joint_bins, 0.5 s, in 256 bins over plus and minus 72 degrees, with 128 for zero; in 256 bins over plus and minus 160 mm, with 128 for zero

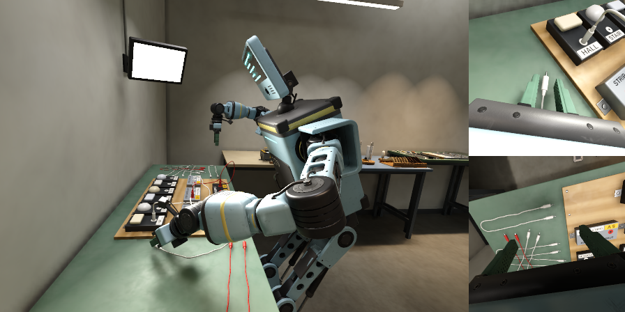R joints 51 104 -16 113 106 -94 19, 354 -507 219, 0 0 -100, 0 100 0, 110. L joints 98 63 -96 103 -104 20 0, 577 249 21, 56 -53 -64, -68 -73 0, 27. Torso joints 418. Base. Camera 454 924 443, -15 -97 -21, -99 14 5

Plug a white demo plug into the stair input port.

128 128 129 128 128 128 128 255 124 125 128 124 126 125 128 63 128 128 128 128
